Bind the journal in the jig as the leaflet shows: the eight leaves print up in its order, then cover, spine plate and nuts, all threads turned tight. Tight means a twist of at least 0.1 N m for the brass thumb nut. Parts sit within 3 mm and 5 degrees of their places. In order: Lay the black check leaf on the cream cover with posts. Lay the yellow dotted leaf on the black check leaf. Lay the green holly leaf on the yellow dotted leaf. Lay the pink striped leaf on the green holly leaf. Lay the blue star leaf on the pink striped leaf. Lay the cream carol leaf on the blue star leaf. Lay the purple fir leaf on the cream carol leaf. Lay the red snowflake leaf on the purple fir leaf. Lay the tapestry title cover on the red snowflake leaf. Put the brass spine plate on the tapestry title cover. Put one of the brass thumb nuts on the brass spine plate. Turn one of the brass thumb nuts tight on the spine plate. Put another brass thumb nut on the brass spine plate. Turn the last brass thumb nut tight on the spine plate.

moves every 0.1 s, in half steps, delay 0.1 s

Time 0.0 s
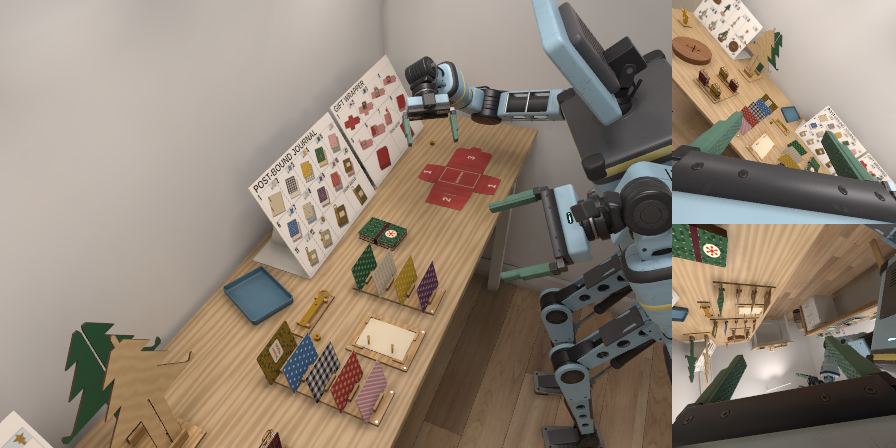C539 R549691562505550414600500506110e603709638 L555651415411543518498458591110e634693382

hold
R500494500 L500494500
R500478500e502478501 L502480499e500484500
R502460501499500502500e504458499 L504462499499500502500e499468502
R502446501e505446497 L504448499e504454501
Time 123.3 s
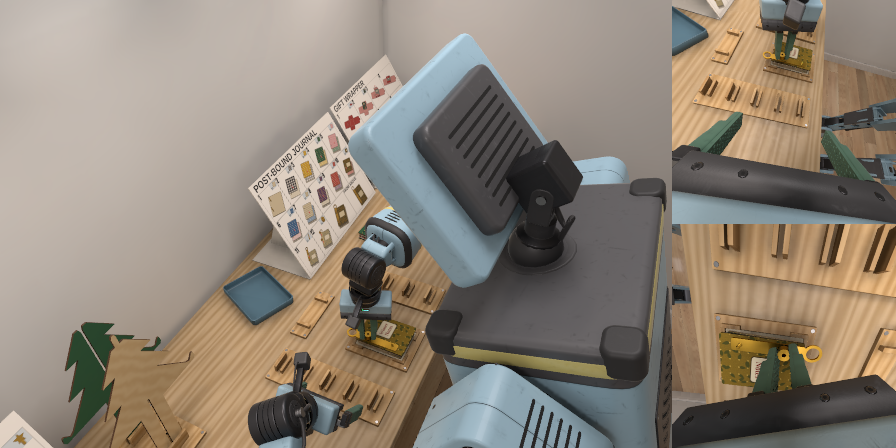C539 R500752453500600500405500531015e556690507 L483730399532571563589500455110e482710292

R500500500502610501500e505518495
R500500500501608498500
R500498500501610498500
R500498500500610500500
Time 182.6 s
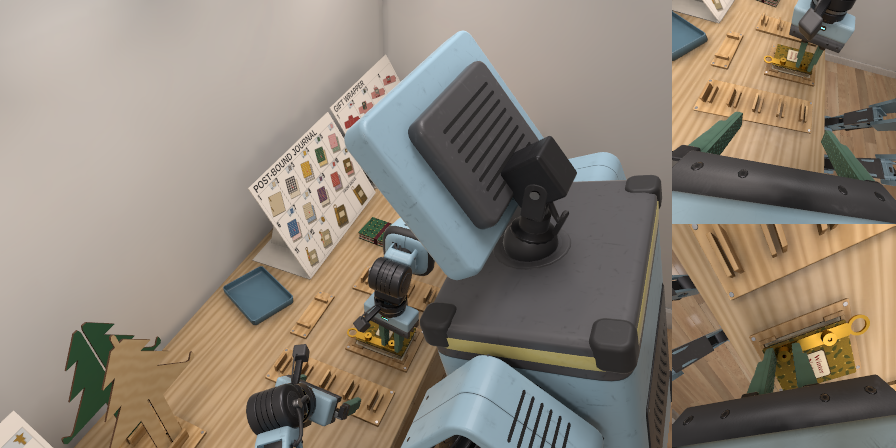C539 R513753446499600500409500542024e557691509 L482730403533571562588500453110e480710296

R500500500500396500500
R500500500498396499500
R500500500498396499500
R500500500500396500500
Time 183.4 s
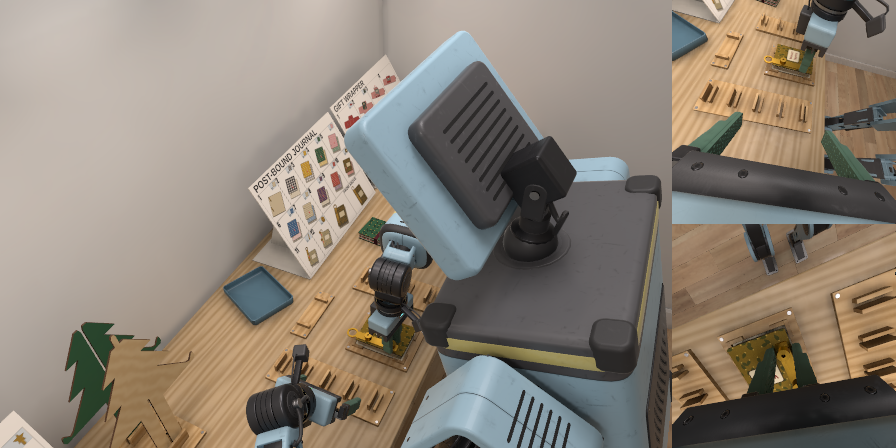C539 R513752446500600500459500409024e552681510 L482730403533571562588500453110e480710296

R500500500500396500500
R500500500498396499500
R500500500498400501476e484466500
R500500500500468500500
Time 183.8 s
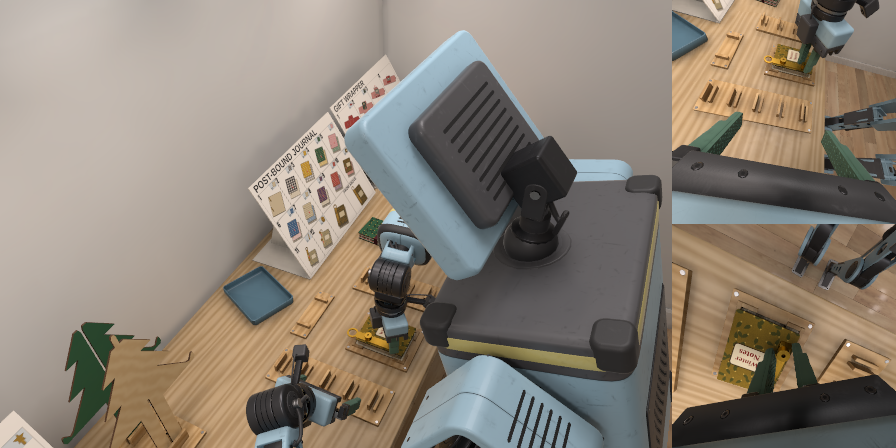C539 R513752446500600500536500407024e549675510 L482730403533571562588500453110e480710296

R500500500500554500500
R500498500500600500500
R500498500500610500500e511520499
R501500498500610500500
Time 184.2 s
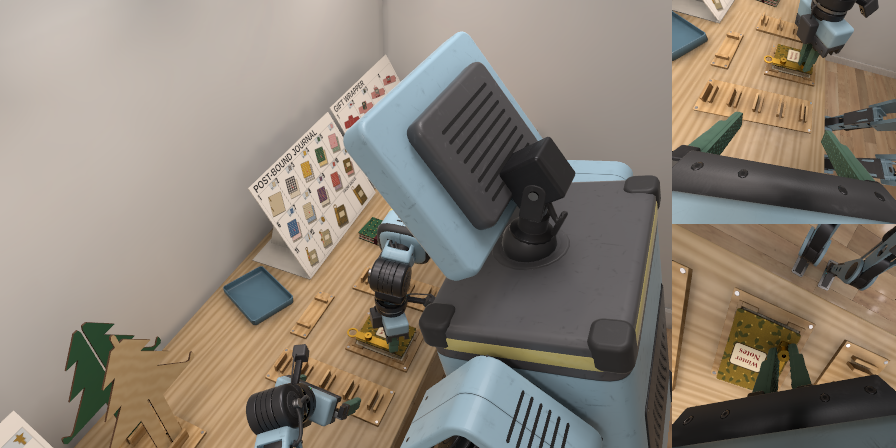C539 R513752446500600500497500400015e551678511 L482730403533571562588500453110e479710296

R500500500502608501500
R500500500502610499500
R498498499501610498500
R500500500500608500500
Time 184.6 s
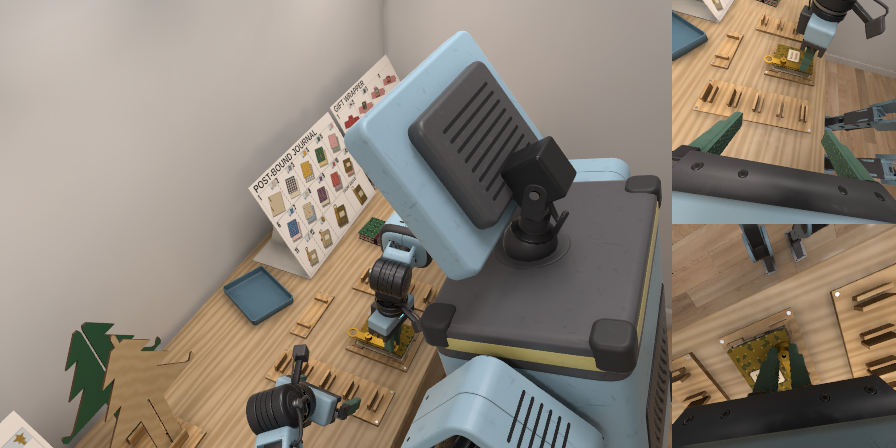C539 R513752446500600500424500435015e554684510 L482730403533571562588500453110e480710296

R500500500500608500500e511522499
R500500500501608498500
R500500500501610498500
R500500500501610498500
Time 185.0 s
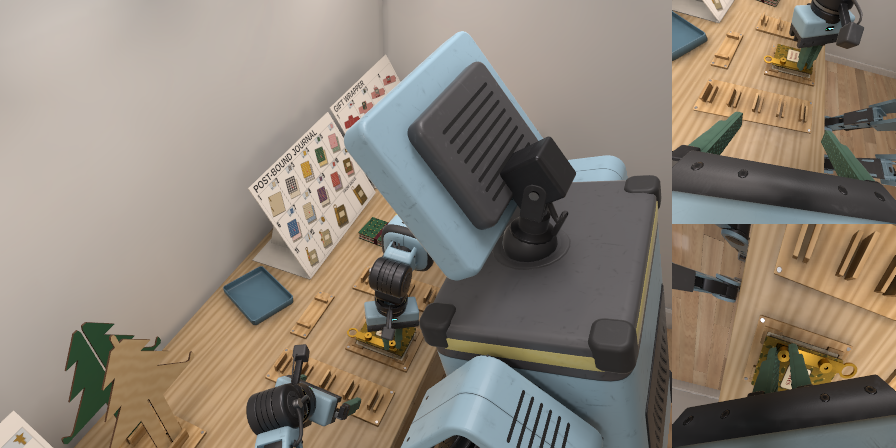C539 R513752446500600500401500512015e556689510 L482730403533571562588500453110e479710296

R500500500501608498500
R501500498501608498500
R501500498502610499500e510522493
R501500498500608500500
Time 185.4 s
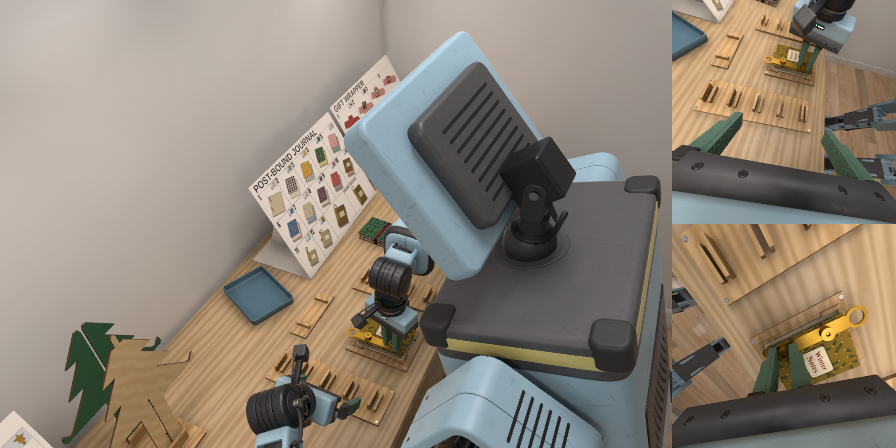C539 R513752446500600500442500581015e559696508 L482730403533571562588500453110e479710296

R500500500500608500500
R500500500500610500500
R498500499500610500500
R498500499500610500500e510528488
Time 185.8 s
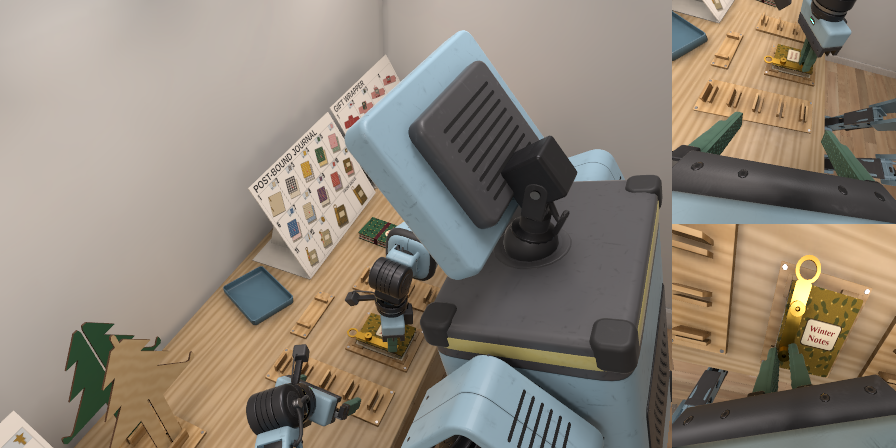C539 R513753446500600500521500598015e562702506 L482730403533571562588500453110e480710296

R499500498500608500500
R501500498500608500500
R501500498500608500500
R499500498500610500500e516528481
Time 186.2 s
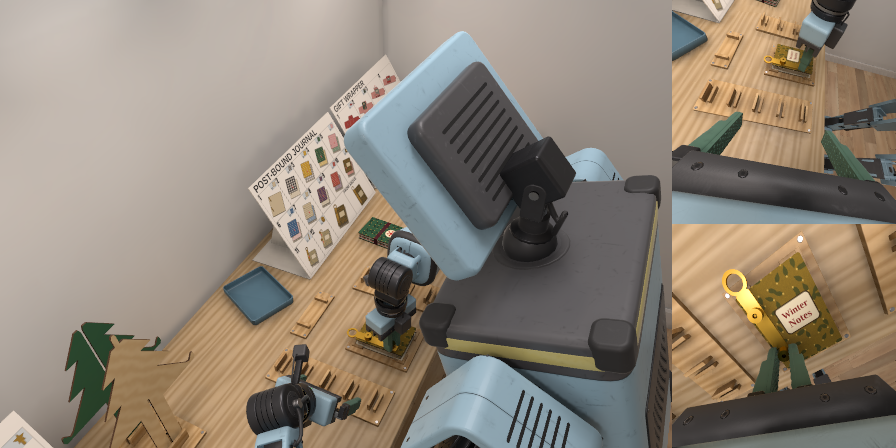C539 R513753446500600500586500551015e565709502 L482730403533571562588500453110e479710296

R499500498500610500500
R499500498499610502500
R499500498499606502500
R499498498499572502500e509522484
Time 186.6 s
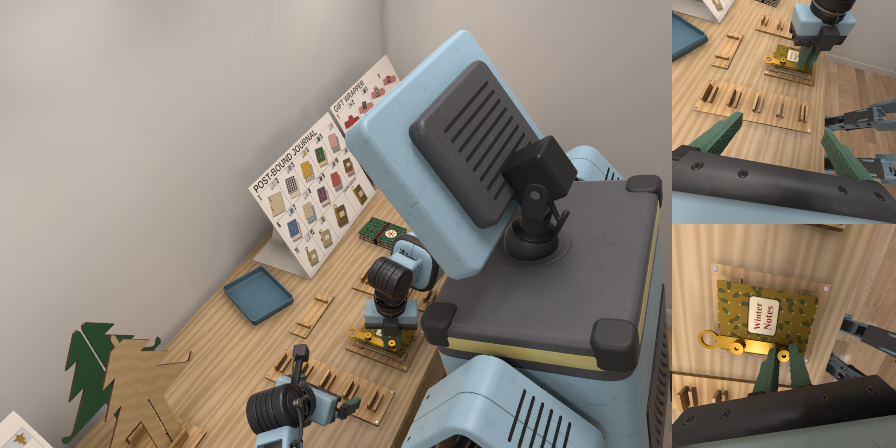C539 R513753446500600500596500471015e569716497 L482730403533571562588500453110e480710296

R499498498500528500500
hold
hold
R499498498499500502510
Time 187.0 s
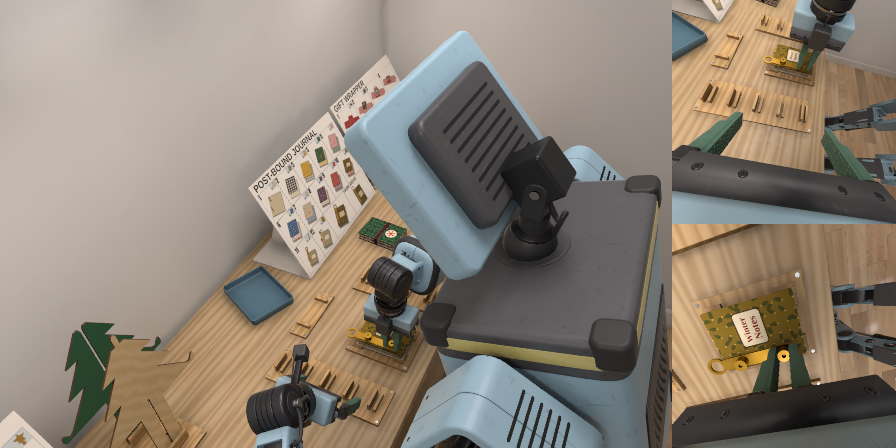C539 R513753446500600501587500450015e569717496 L482730403533571562588500453110e480710296

R498498499499500502509
hold
hold
hold
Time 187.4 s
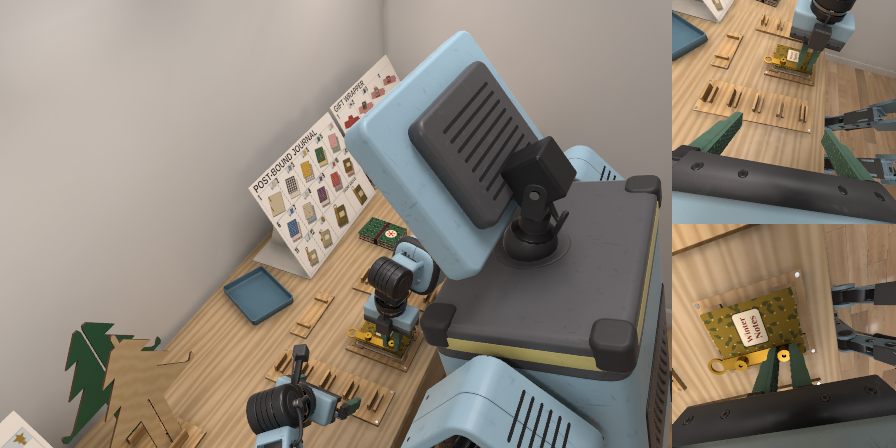C539 R513752446500600500587500450024e569717496 L482730403533571562588500453110e480710296

hold
R500502500500496500500
R500502500500464500500
R500500500500424500500
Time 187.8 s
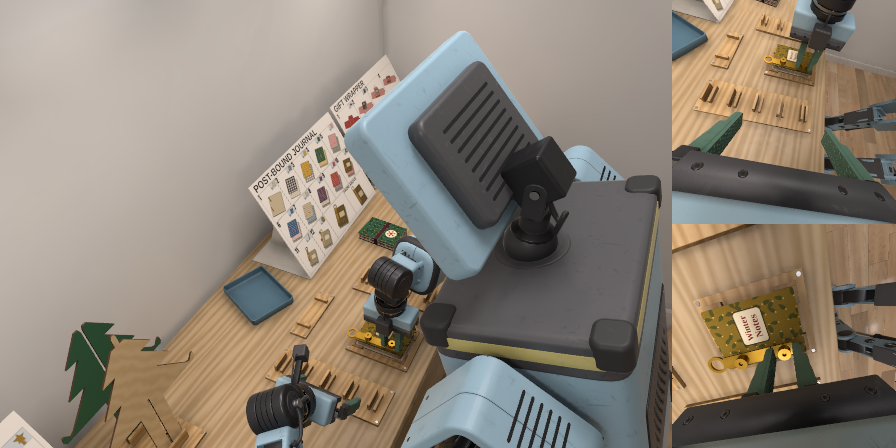C539 R513753446500600500592500460024e569716497 L482730403533571562588500453110e480710296

R502500501500402500500
R502500501498396499500e486464527
R500500500498398499500
R500500500500398500500
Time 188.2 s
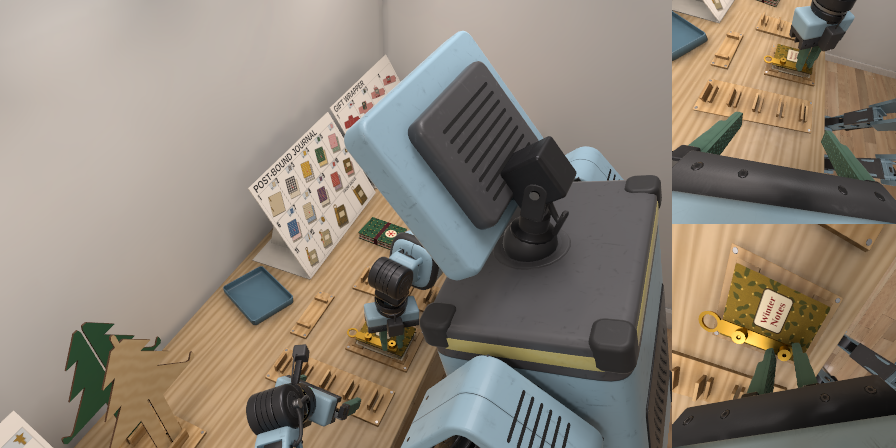C539 R513753446500600500594500535024e565709502 L482730403533571562588500453110e480710296

R500500500500398500500
R500500500498398499500e486466519
R502500501498396499500
R500500500500396500500
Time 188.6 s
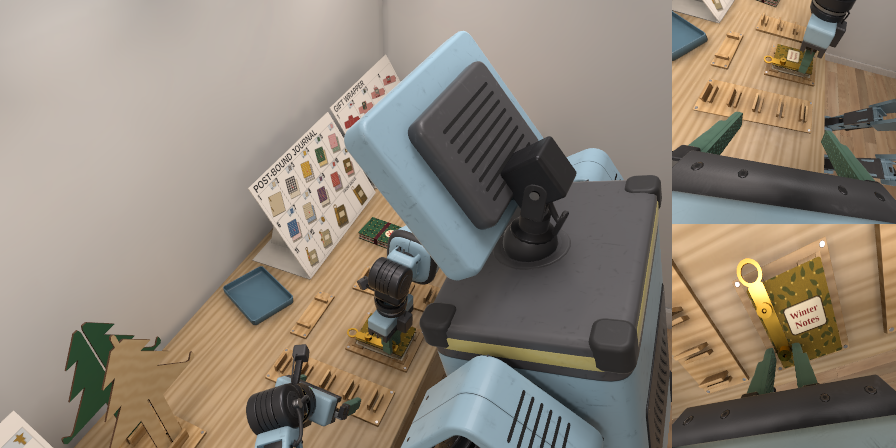C539 R513753446500600500542500591024e563703506 L482730403533571562588500453110e480710296

R500500500500398500500
R500500500500398500500
R500500500500398500500e486468513
R500498500498398499500
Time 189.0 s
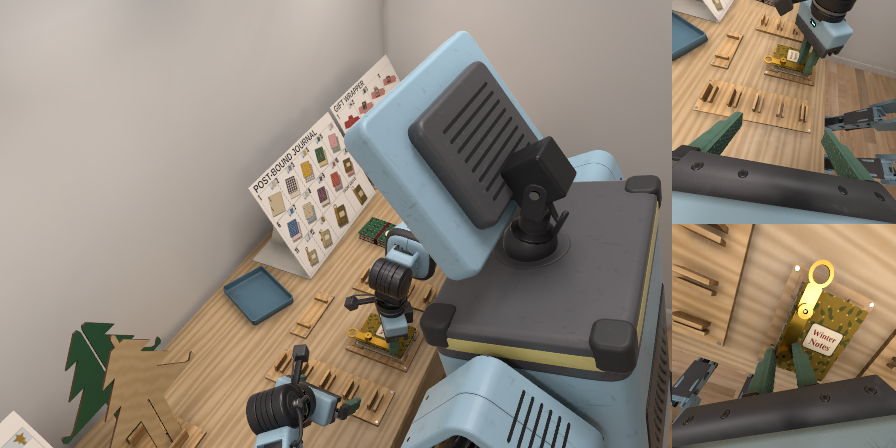C539 R513753446500600500466500594024e559697508 L482730403533571562588500453110e480710296

R500498500498398499500
R500500500500398500500
R500500500499396502500
R500500500498396499500e488470507
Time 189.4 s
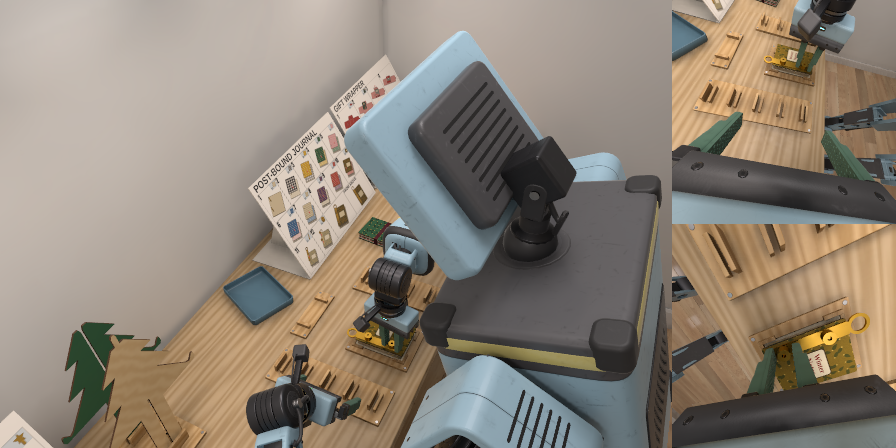C539 R513753446500600500410500543024e557691509 L482730403533571562588500453110e480710296

R502500501500398500500
R500500500499396502500
R500500500498398499500
R500500500500398500500
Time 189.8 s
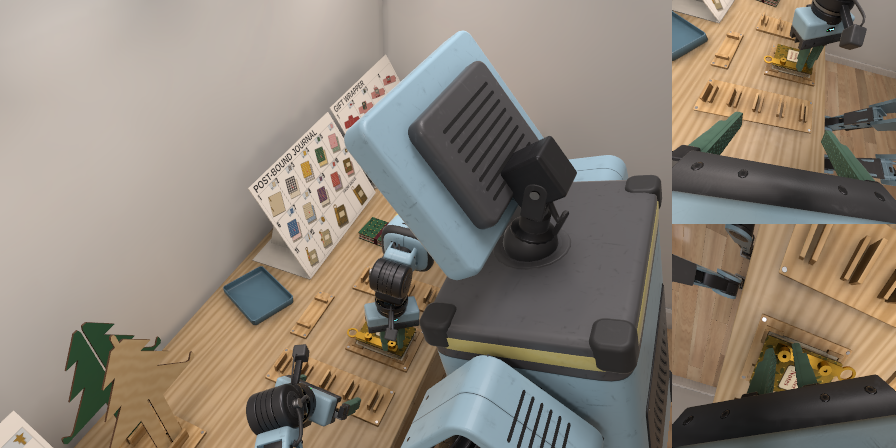C539 R513753446500600500406500467024e555685510 L482730403533571562588500453110e480710296

R500500500500396500500e485472502
R500498500500398500500
R500498500498398501500
R500500500498398501500
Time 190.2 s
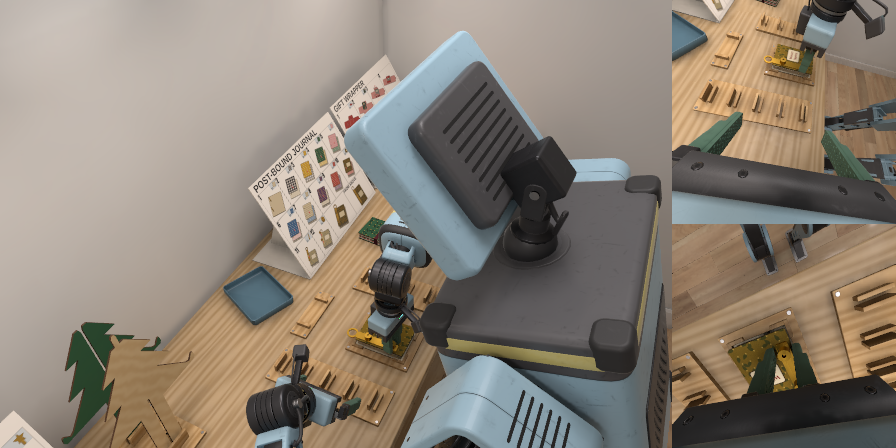C539 R513753446500600500456500410024e552680511 L482730403533571562588500453110e480710296

R500500500500396500500
R500500500500396500500e484470498
R500500500500398500500
R500500500498404499476
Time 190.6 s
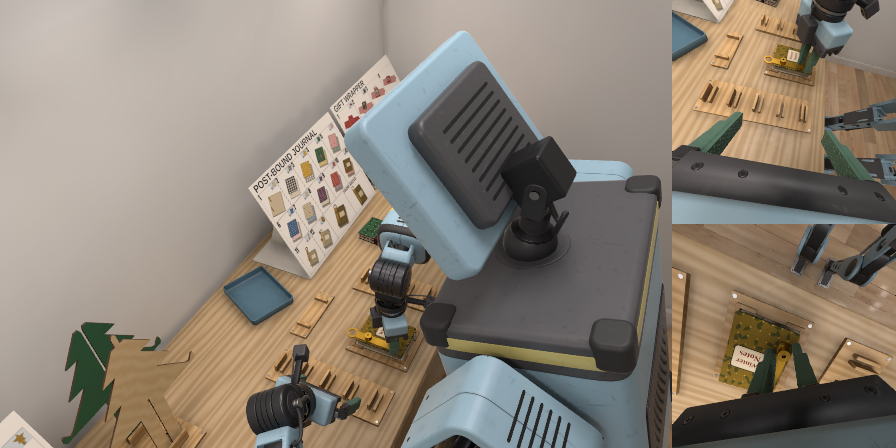C539 R513753446500600500533501405024e549674510 L482730403533571562588500453110e480710296

R500500500498468499500
R500500500500548500500
R501500498500592500500
R500500500500604500500
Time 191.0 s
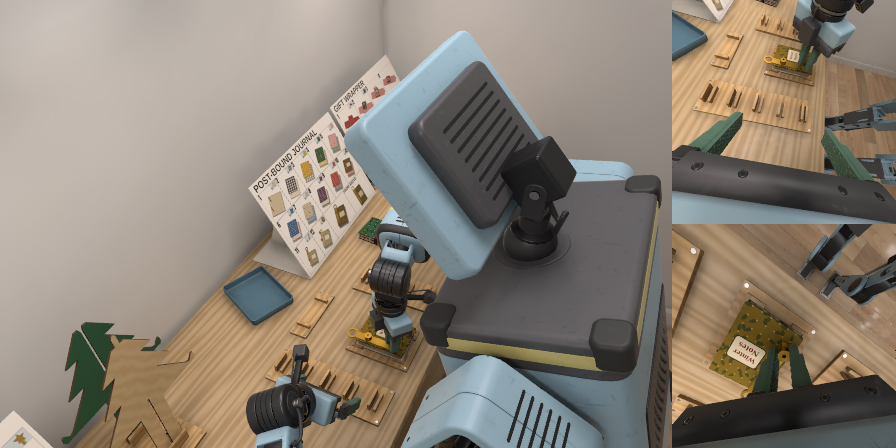C539 R513753446500600500516500401016e550676511 L482730403533571562588500453110e480710296

R500500500500604500500
R500500500501604498500e508520500
R498500499501602498500
R498500499502602499500
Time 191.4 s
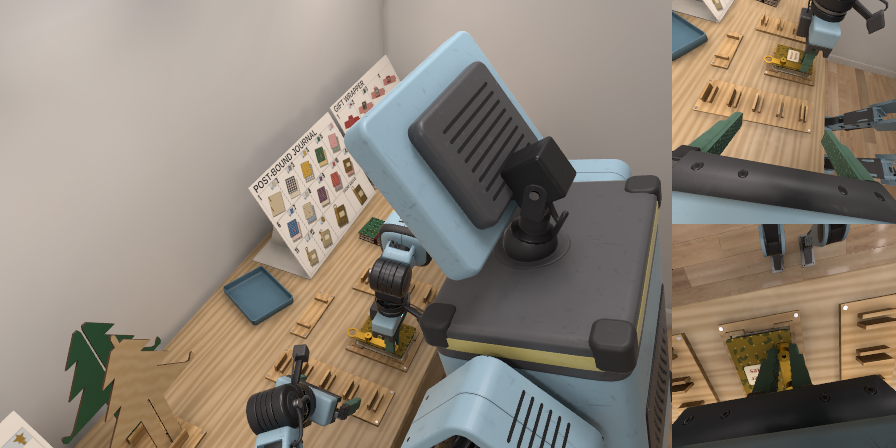C539 R513753446500600500442500419016e552681511 L482730403533571562588500453110e479710296

R500500500502604501500
R500500500500604500500
R500500500500602500500
R500500500501602498500e507518496
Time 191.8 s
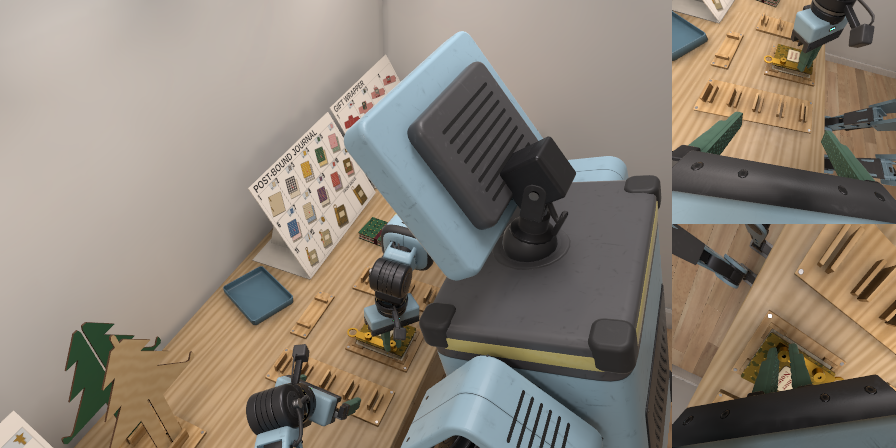C539 R513753446499600500401499483016e555687510 L482730403533571562588500453110e479710296

R500500500501604498500
R500500500501604498500
R500500500501602498500
R500500500501602498500
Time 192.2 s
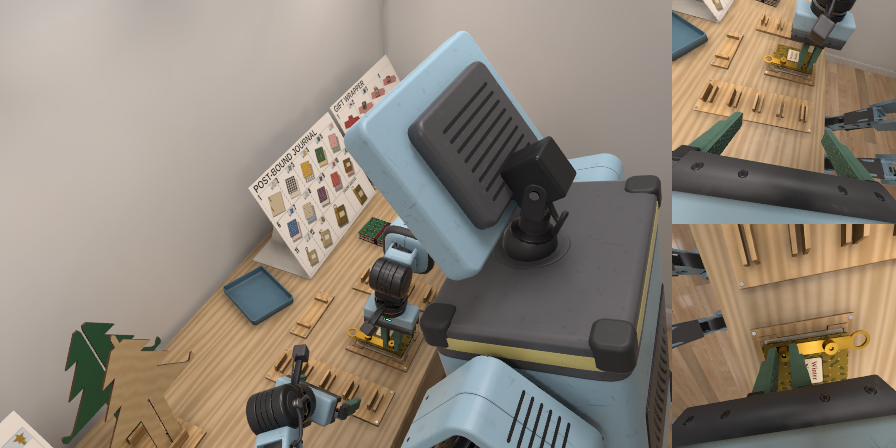C539 R513753446499600500418500558016e558692509 L482730403533571562588500453110e479710296

R500500500501602498500
R500500500501602498500e510522493
R501500498500602500500
R501500498500602500500
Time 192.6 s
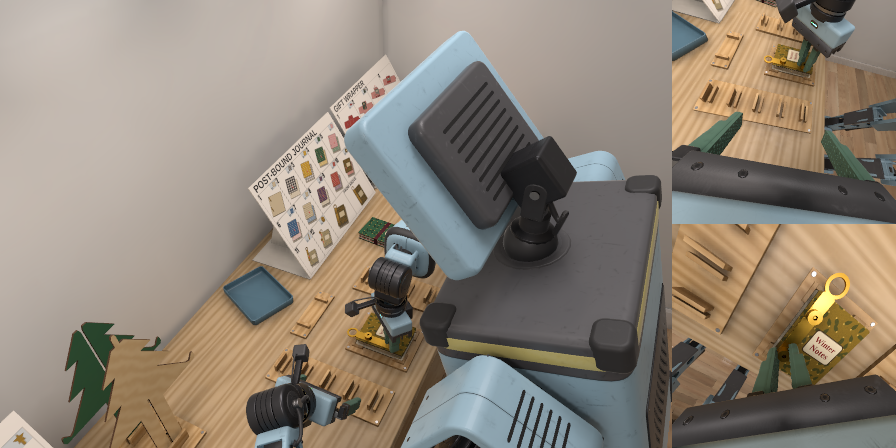C539 R513753446500600500483500598016e560698507 L482730403533571562588500453110e480710296

R501500498500604500500
R500500500500604500500e511526491
R500500500500602500500
R501500498500602500500
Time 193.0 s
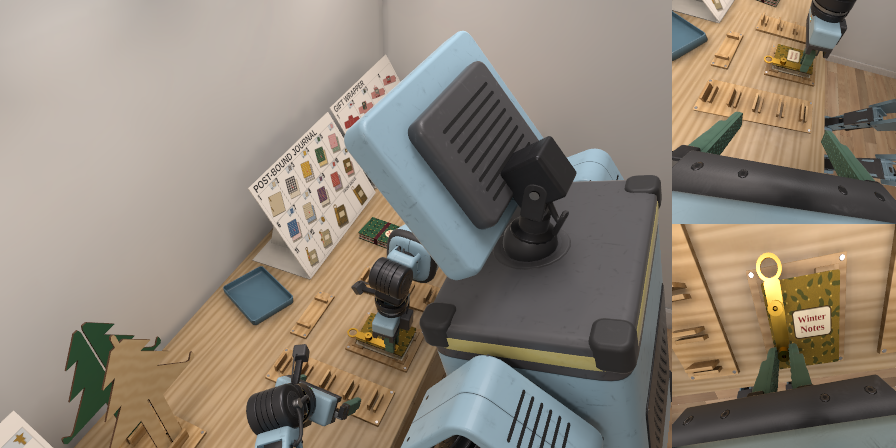C539 R513753446499600500557500582016e563704505 L482731403533571562588500453110e479710296

R499500498500604500500
R499500498500602500500e513526483
R499500498498602499500
R499500498498602499500
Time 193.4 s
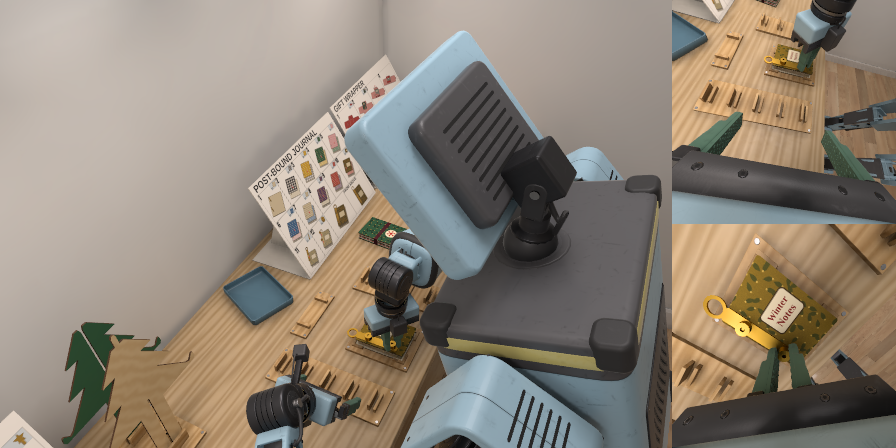C539 R513753446500600500598500518016e566710501 L482730403533571562588500453110e480710296

R499500498500604500500
R499500498500600500500e513530477
R498500499499568502500
hold
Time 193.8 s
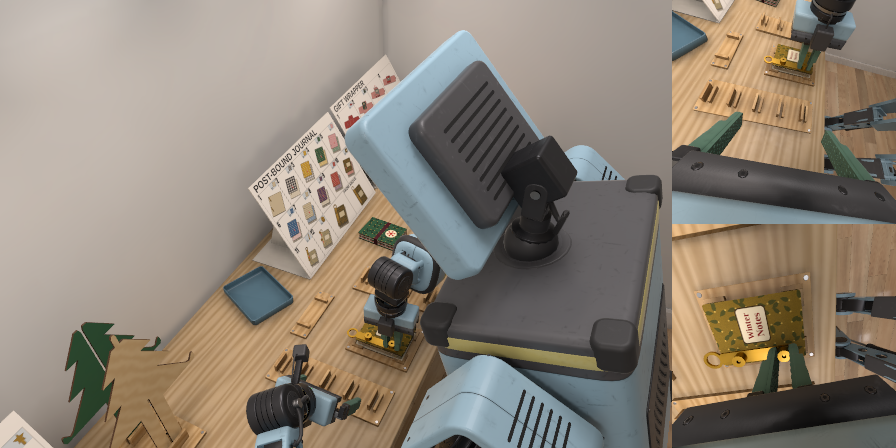C539 R513753446500600500588500453016e569717497 L482730403533571562588500453110e480710296

R499500498500504500500
hold
R499498498500500500510
R499500498500500500509
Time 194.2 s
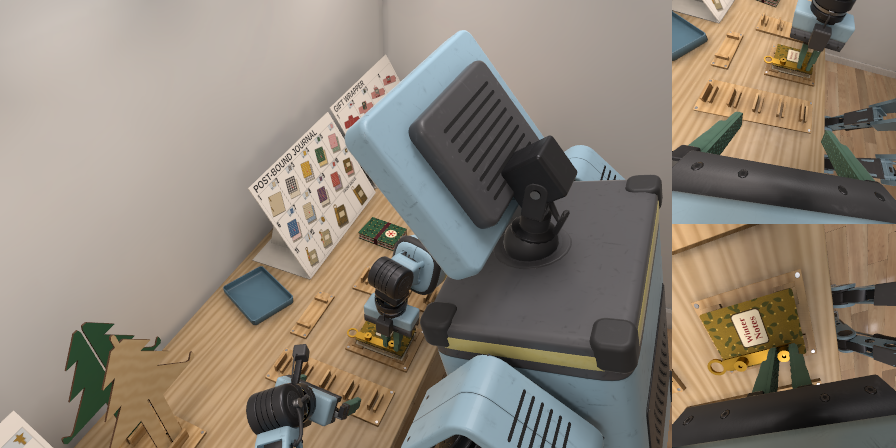C539 R513753446500600500587500450024e569717496 L482730403533571562588500453110e480710296

R498500499500496500500
R499500502500464500500
R501500502500424500500
R502500501500402500500
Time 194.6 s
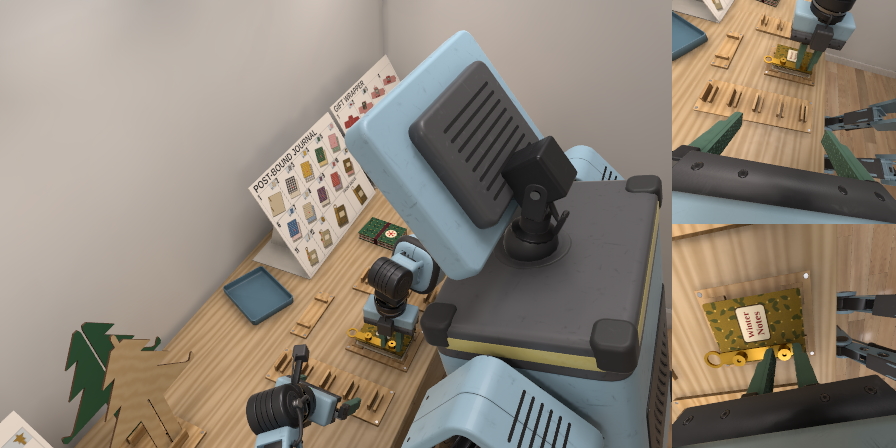C539 R513753446500600501597500477025e568714498 L482730403533571562588500453110e480710296

R501500498498398499500e484466527
R500500500498396499500
R500500500500398500500
R500500500500398500500
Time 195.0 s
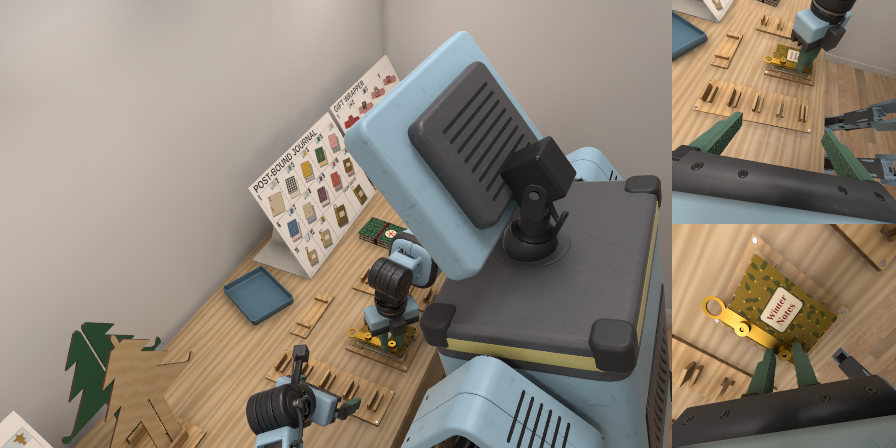C539 R513753446500600500585500552025e565708503 L482730403533571562588500453110e480710296

R500500500498398499500e486466519
R500500500498398499500
R500500500500396500500
R500500500500396500500
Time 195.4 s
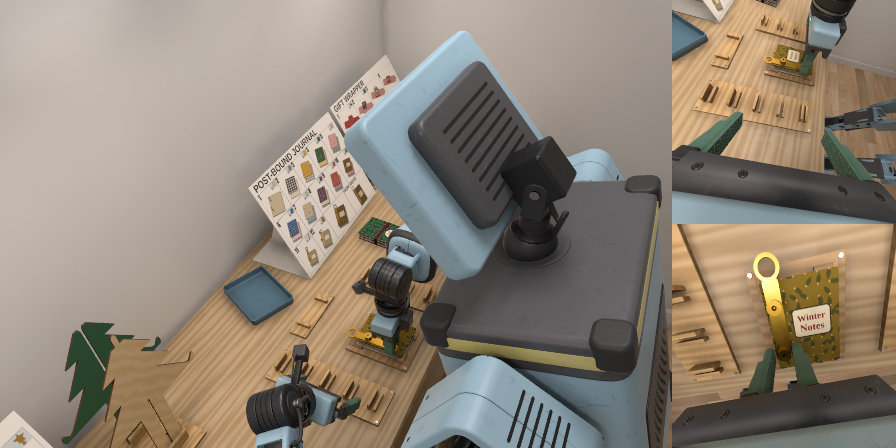C539 R513753446500600500524500597025e562701506 L482730403533571562588500453110e480710296

R500500500498398499500
R500500500498398499500e488468513
R499500502499398502500
R500498500499398502500
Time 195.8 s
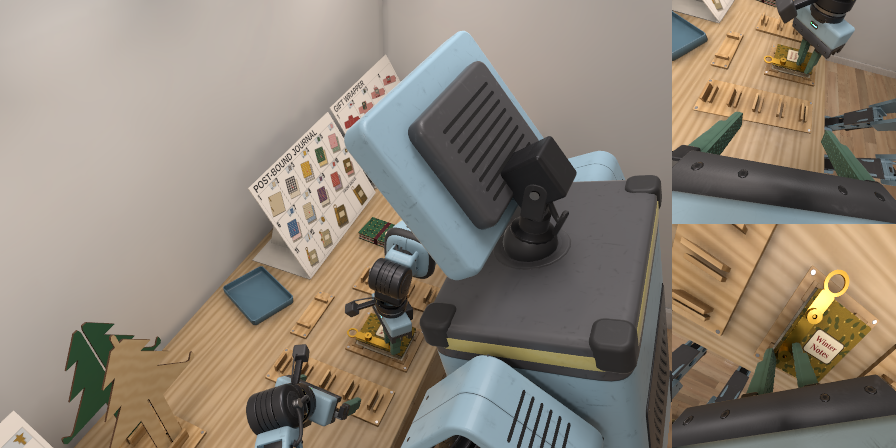C539 R513753446499600500449500586025e559695508 L482730403533571562588500453110e480710296

R502500499500398500500
R500500500500398500500
R500500500500396500500e486470506
R500500500500396500500
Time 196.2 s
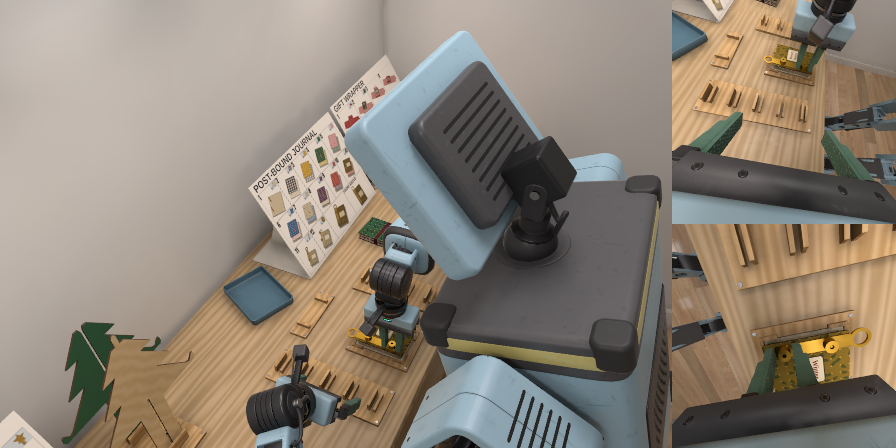C539 R513753446499600500403499525025e556689510 L482730403533571562588500453110e480710296

R500500500498398499500
R500500500498398499500
R499498502500398500500
R500500500500398500500e485472502
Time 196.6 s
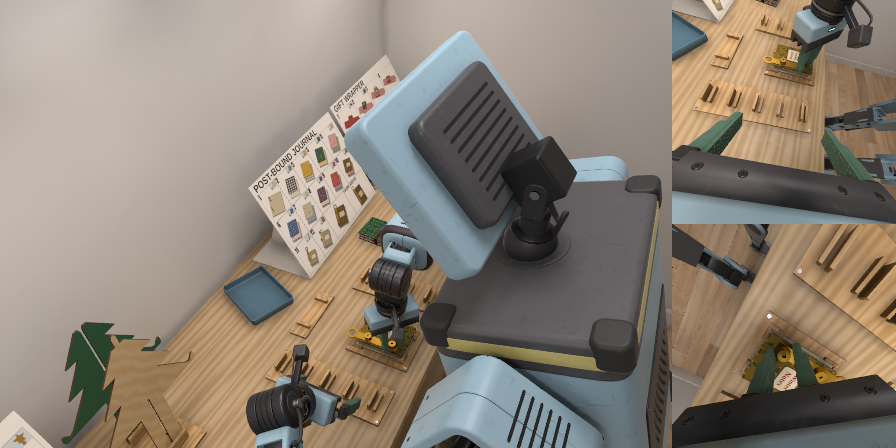C539 R513753446500600500414500449025e554684510 L482730403533571562588500453110e480710296

R500500500499398502500
R500500500499398502500
R500500500498398499500
R500500500498398499500
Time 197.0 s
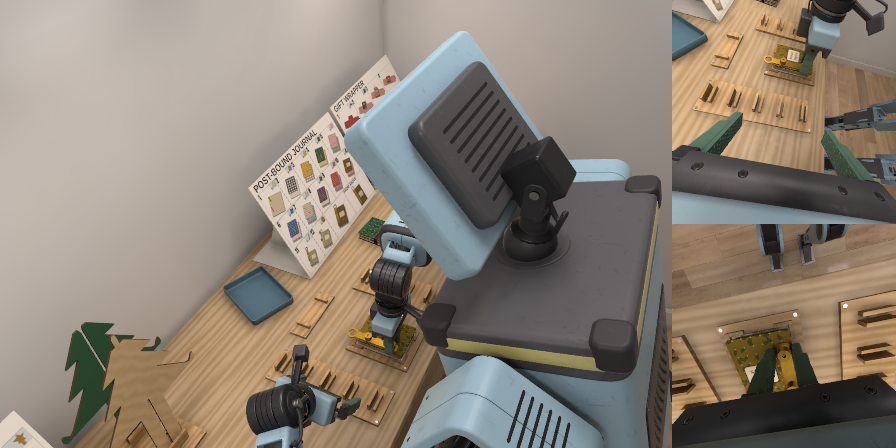C539 R513753446500600500474500403025e551679511 L482730403533571562588500453110e480710296

R500500500500398500500
R500500500500396500500e484470498
R500498500500402500476
R500498500500468500500
